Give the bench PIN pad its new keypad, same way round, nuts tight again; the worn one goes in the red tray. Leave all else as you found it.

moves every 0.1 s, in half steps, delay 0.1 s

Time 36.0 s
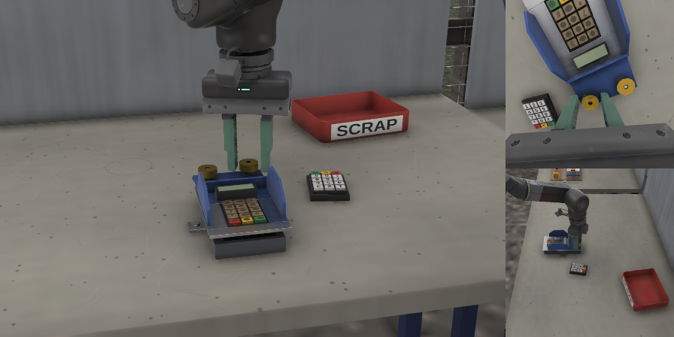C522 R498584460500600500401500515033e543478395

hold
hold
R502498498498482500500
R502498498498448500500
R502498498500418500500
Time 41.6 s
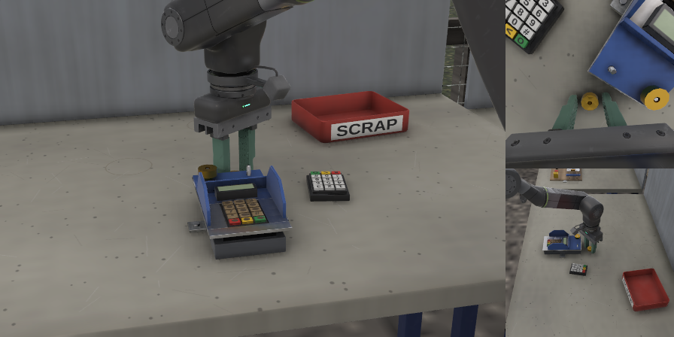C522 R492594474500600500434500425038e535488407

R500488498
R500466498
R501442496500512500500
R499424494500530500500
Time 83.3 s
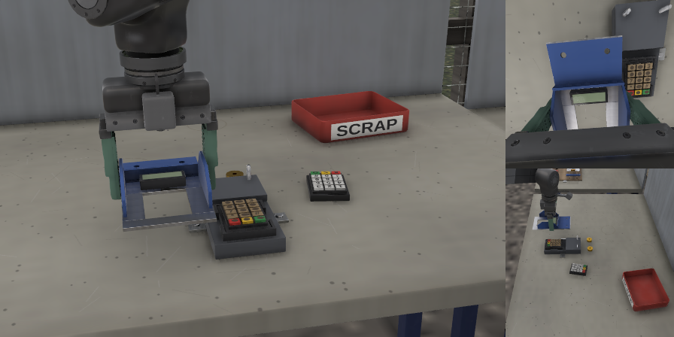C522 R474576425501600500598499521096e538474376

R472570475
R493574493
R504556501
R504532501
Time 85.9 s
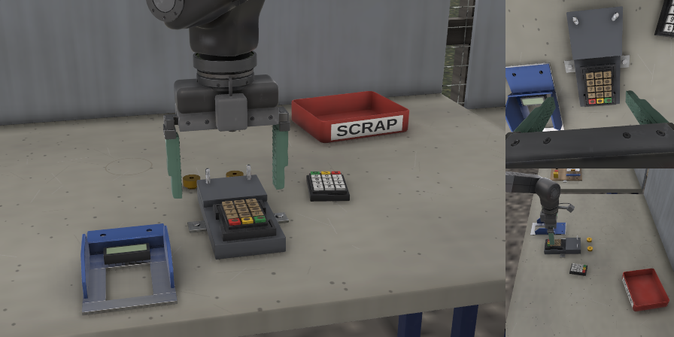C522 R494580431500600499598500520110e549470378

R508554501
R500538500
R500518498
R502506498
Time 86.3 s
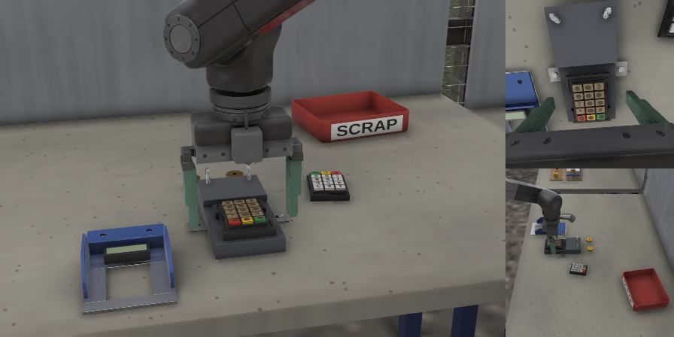C522 R496589432500600499598500521110e546472381

hold
hold
hold
R500498498502500500460
R500498498502500500460
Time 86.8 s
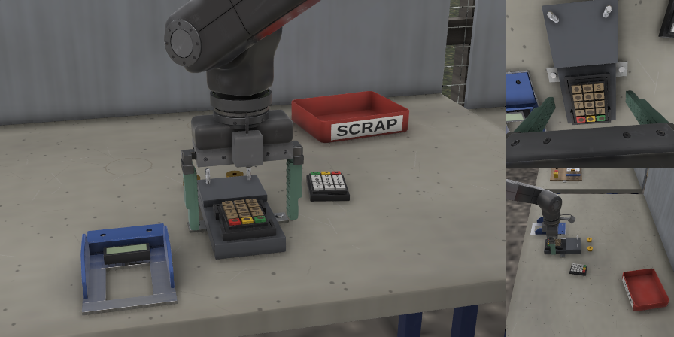C522 R496590432500600500598500521110e546472381

R502498500500500500460
R502498500
hold
R502498498500500500460
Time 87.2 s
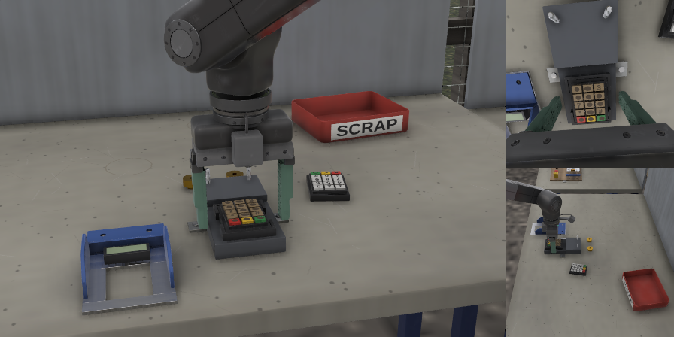C522 R496590432500600500598500521089e546472381

R502500498500500500460
R502500500500500500460
R500498500500500500460
R502498498500500500460
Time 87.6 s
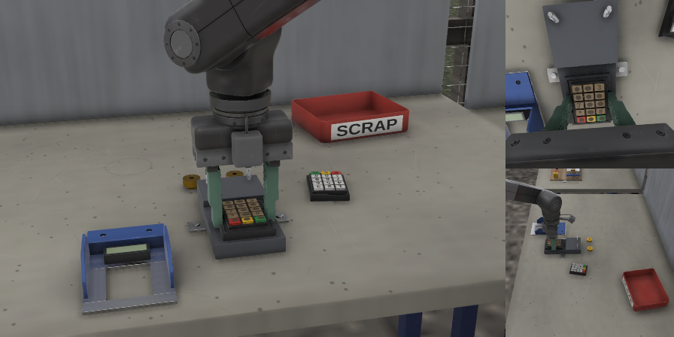C522 R496590432500600500598500521053e545472381

R502498498500500500490
R502498498500500502490
R500492500500500502490
R502482500
R502464500
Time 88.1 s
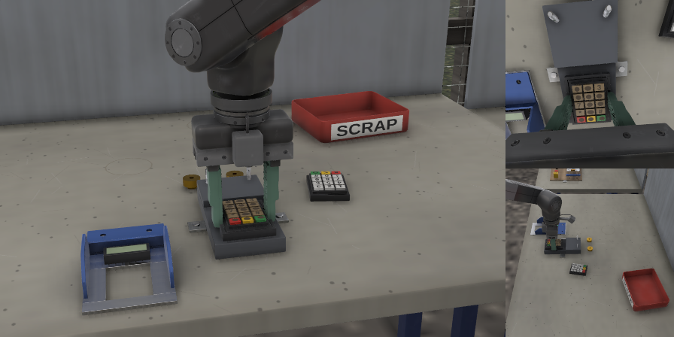C522 R496589432500600500598500520053e546472381

R502440500
R512438524500514500500
R532458566500538500500
R546482596500556500500
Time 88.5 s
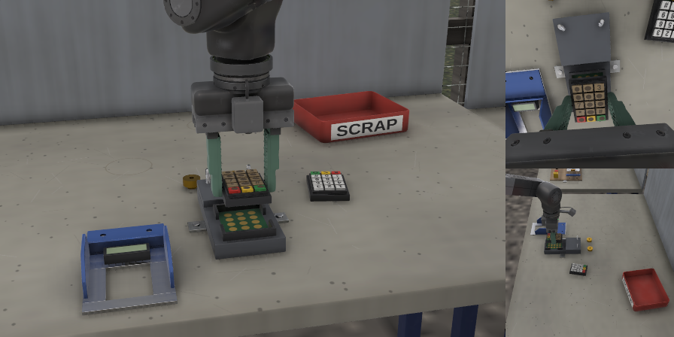C522 R497579434500600500599500517053e551469379

R552498609500562498500
R551504613500564498500
R551506613502564500500
R553506614502564500500
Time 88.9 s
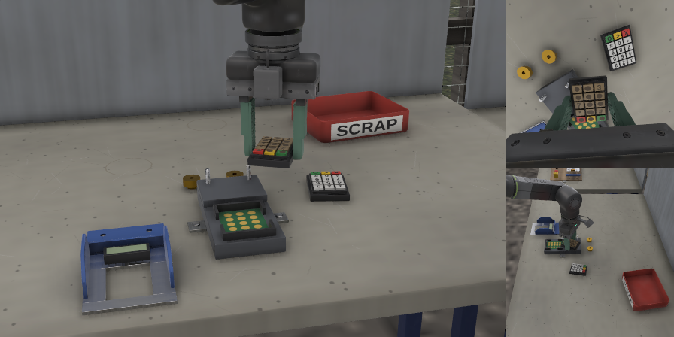C522 R507577457500600499596500472053e551473390

R553506614500564498500
R551506613500564498500
R551504611502564500500
R553504612502564500500
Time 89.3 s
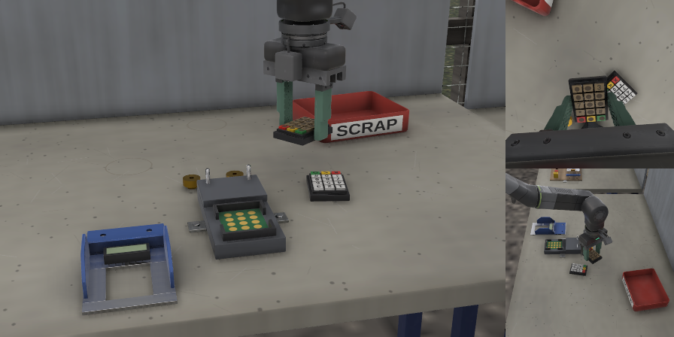C522 R519579483500600499571499430053e551480406

R553504614502564500500
R551506613502564500500
R549506611502564500500
R550506609500562500500
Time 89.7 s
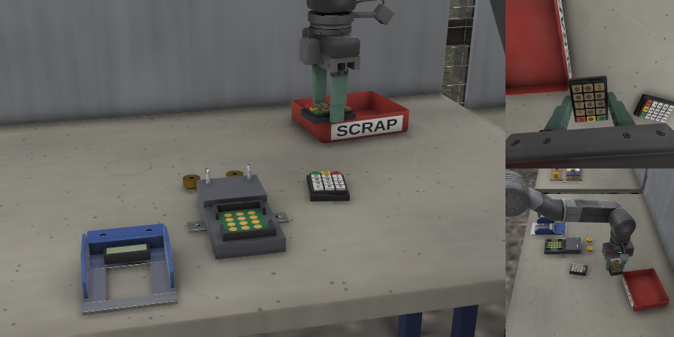C522 R530580508500600500529500404053e552491423

R548504609500562500500
R542504594502554498500
R532502568502540498500
R518498539502524500500
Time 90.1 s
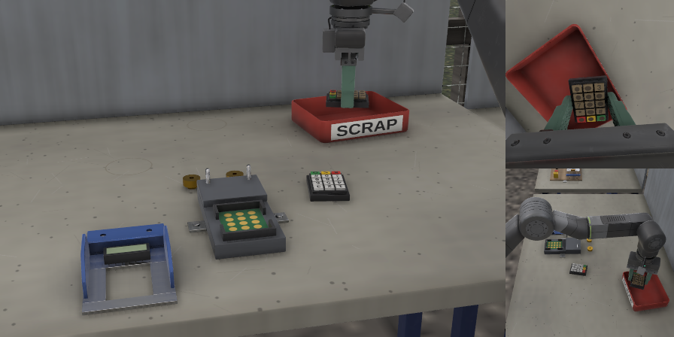C522 R540582531500600499484499401053e555509441

R506498515
hold
hold
hold
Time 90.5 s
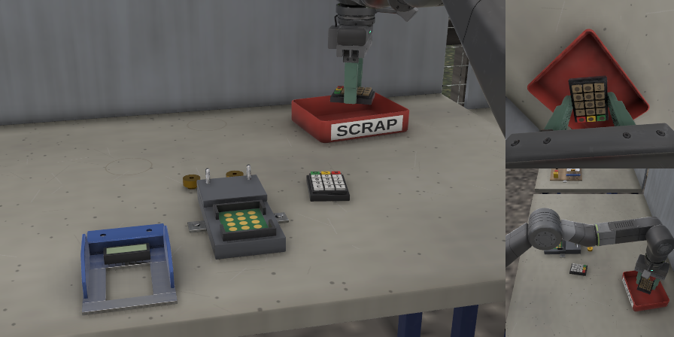C522 R543582537500600500474500404053e555516445

hold
R499496496
hold
R499496496
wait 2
R498514498
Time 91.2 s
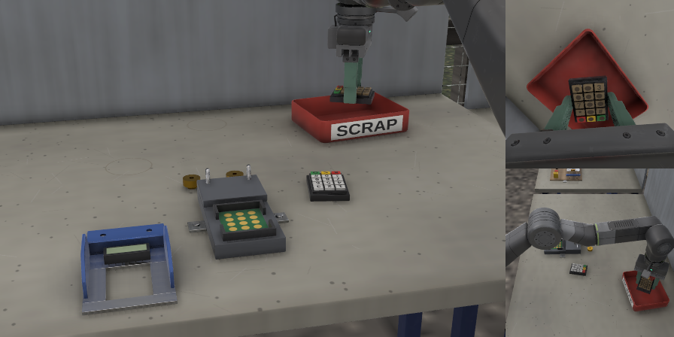C522 R543582537500600500474500404053e555515445

R500532498
R500544498
R501544496
R499534496
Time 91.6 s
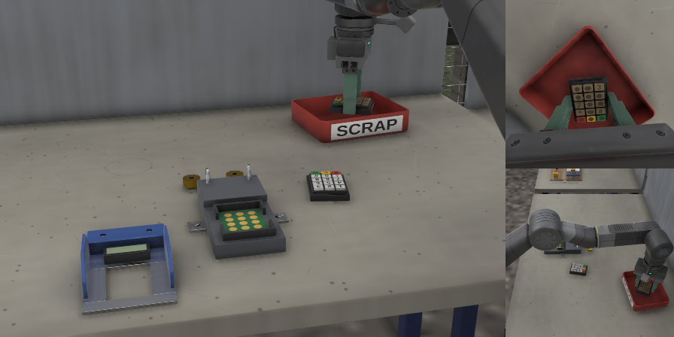C522 R543588537500600500474500404053e555516446

R499522496
R500508498
hold
hold
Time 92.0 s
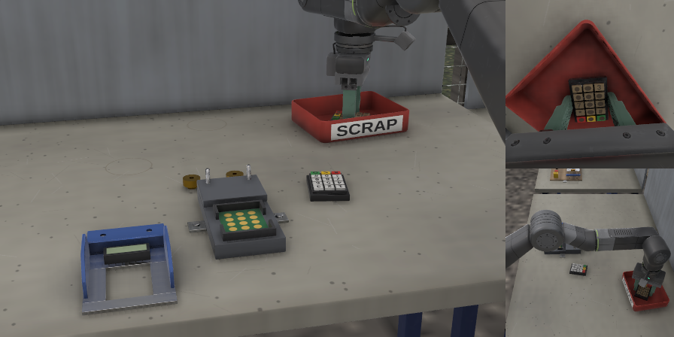C522 R542594537500600500474500403053e555517446

hold
R499498496500500500515
hold
hold
R500498498
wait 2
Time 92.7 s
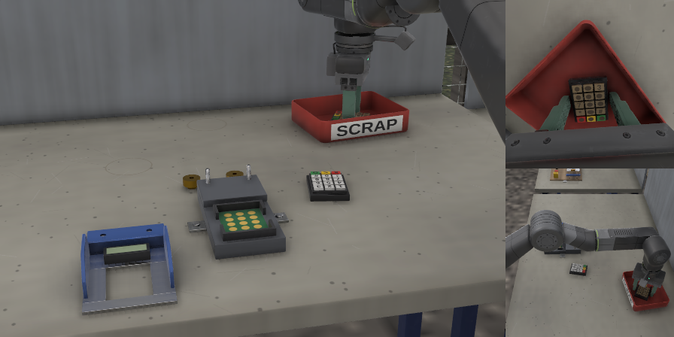C522 R542594537500600500474500403068e555518446

R500486498
R500466498
R499442494500502500500
R498420488500506500500
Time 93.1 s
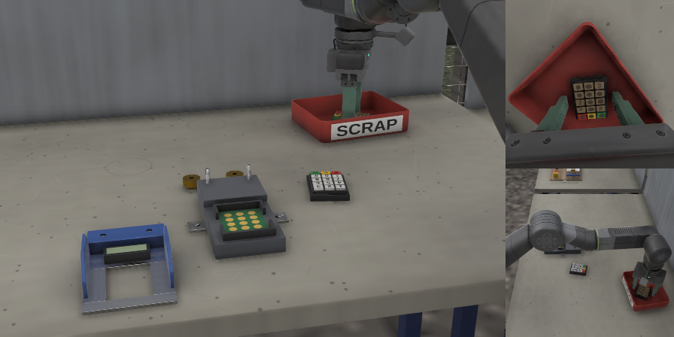C522 R543591537500600500474500404068e555517446

R490422462500518500500
R482446424500538500500
R474472395500554500500
R472488382500560500500
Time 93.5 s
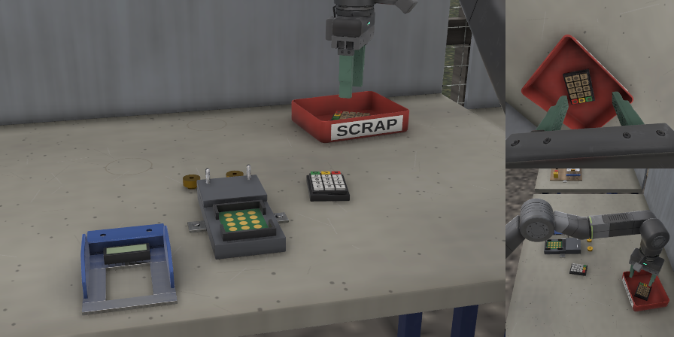C522 R541577528500600500459500409068e556505438

R470496380500562500500
R470498380500562500500
R470498380498562500500
R472498380498562500500
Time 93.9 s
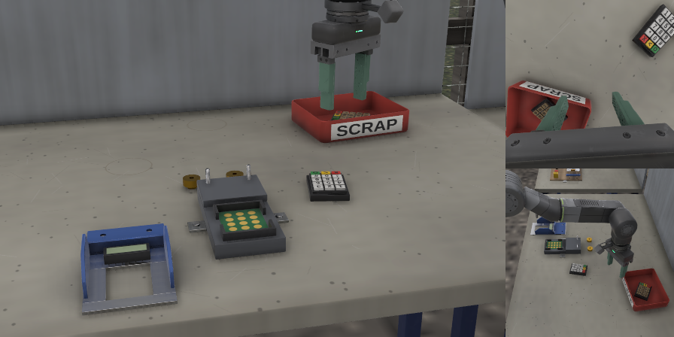C522 R534575503500600501422500437068e556485418

R472498380498562500500
R472498380500562500500
R476516397500554500500
R482544424498540500500
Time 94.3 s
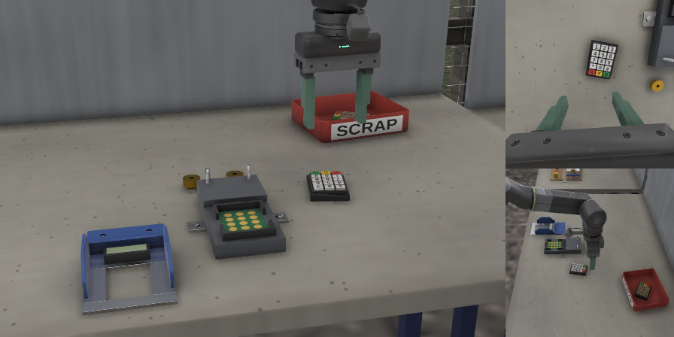C522 R528575477500600501402500479068e557474399

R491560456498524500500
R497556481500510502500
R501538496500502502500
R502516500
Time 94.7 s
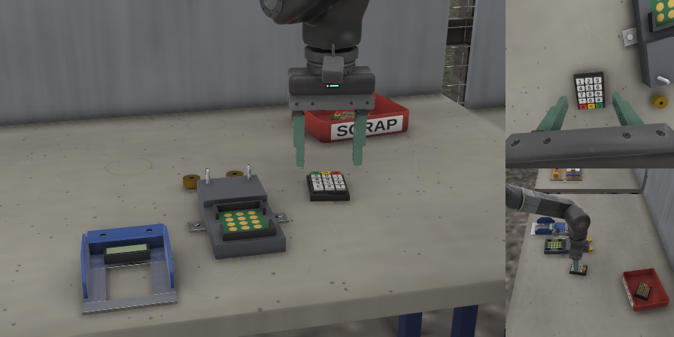C522 R525586466500600500400500499068e555474397

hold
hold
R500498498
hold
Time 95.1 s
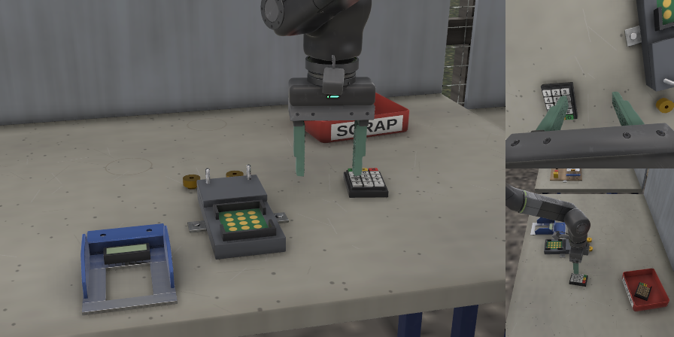C522 R525589466500600500400500499068e554474398

R509498506500504500500
R524498518500510500500
R539500535500516500500
R553500547500522500500
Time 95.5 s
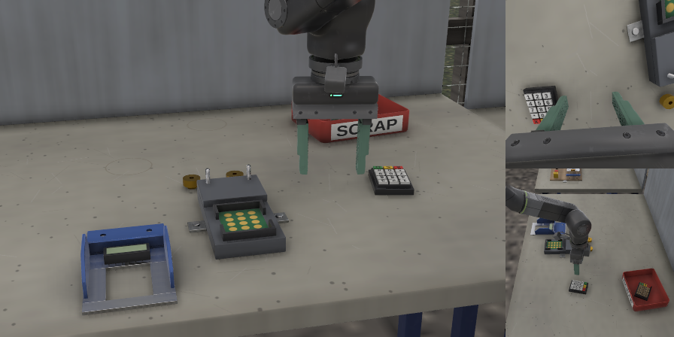C522 R527588468500600500400500503068e555475399

R555498547500522500500
R547498538500518500500
R528498525500512500500
R513498510
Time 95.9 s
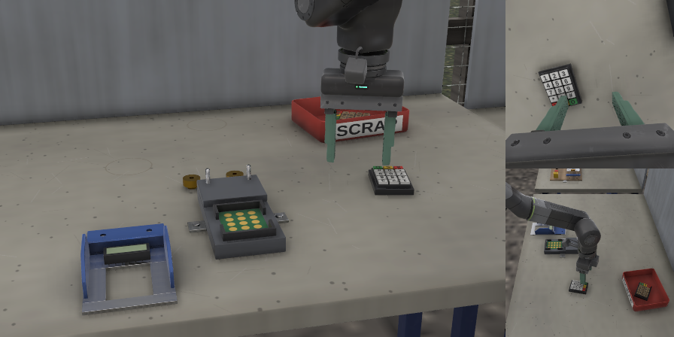C522 R537589477500600500401500517068e559477405

hold
hold
hold
R515500482502490500500
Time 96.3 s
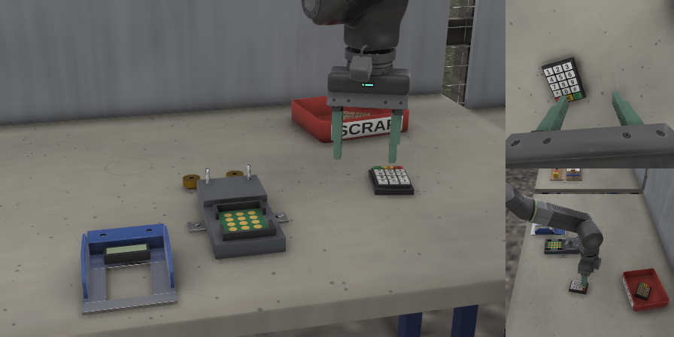C522 R540589479500600500402500520068e559477406

R532502467502480500500
R541510460500476498500
R536520463500476498500
R522528477
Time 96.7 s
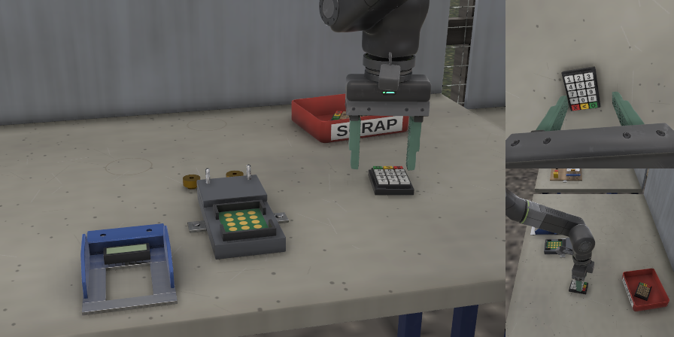C522 R546590473500600500400500506068e562474402

R507526491500496500500
R500516498
hold
hold
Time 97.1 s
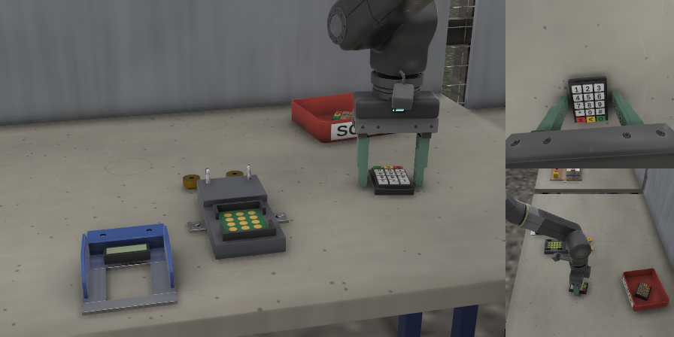C522 R548595471500600500400500502068e562475403

hold
R500498498500500500460
R500498498500500500460
R502498498500500500460
R502498498500500500460
R500498498500500500490
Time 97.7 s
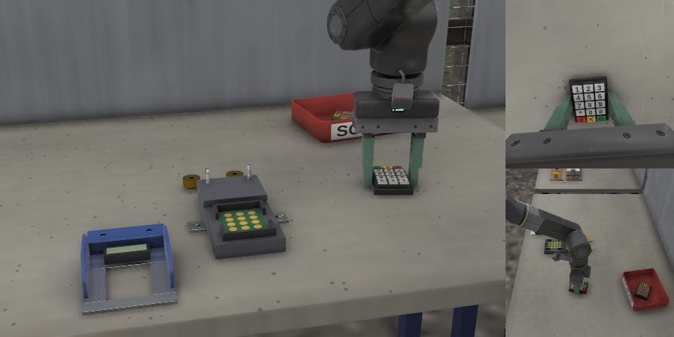C522 R548595471500600500400500502054e562475403

R500498498502500500490
R500486498502500500490
R500466498500500500500
R493446493498488500500
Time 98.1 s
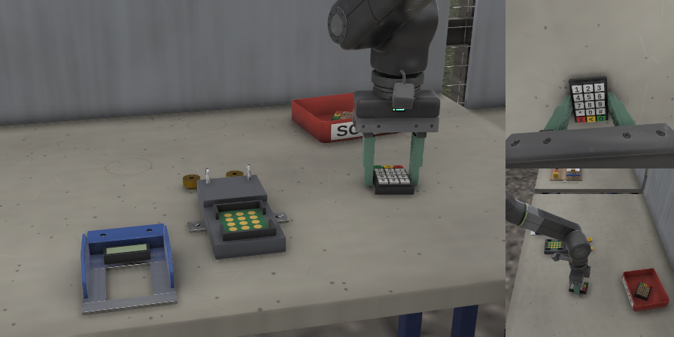C522 R548594471500600501400500502053e562474402

R482428485498468500500
R468434475498440500500
R453460462498412498500
R446484455498398498500
